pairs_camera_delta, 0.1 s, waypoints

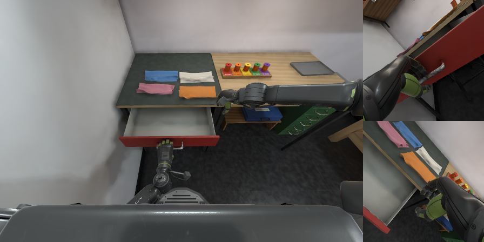R 201 -65 634, -1 53 85, -25 -82 52, 38, tips 15 21 124, 21 73 125, 4 73 125, -13 74 121, -28 75 110. L -63 156 716, 0 5 100, 1 100 -5, 24, tips 15 -27 125, 22 -66 125, 4 -67 125, -13 -67 122, -28 -69 109. Base. Head 0 54. Camera 1406, 0 -58 -81

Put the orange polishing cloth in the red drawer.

R: position x=+0 y=+0 z=-1 rotation rx=+0.2 ry=+0.0 rz=+0.0 grip=-1 thumb thumb_x=+0 thumb_y=+0 thumb_z=+0 index index_x=+0 index_y=-2 index_z=+0 middle middle_x=+0 middle_y=+0 middle_z=+0 ring ring_x=+0 ring_y=+0 ring_z=+0 little little_x=+0 little_y=+0 little_z=+0 | L: position x=+0 y=+0 z=-2 rotation rx=+0.2 ry=-0.2 rz=+0.2 grip=+4 thumb thumb_x=+0 thumb_y=+2 thumb_z=+0 index index_x=+0 index_y=-2 index_z=+0 middle middle_x=+0 middle_y=-1 middle_z=+0 ring ring_x=+0 ring_y=-2 ring_z=+0 little little_x=+0 little_y=-2 little_z=+0 | base forward=+0 left=+0 turn_left=+0.0 | head pan=-0.4 tilt=+0.0
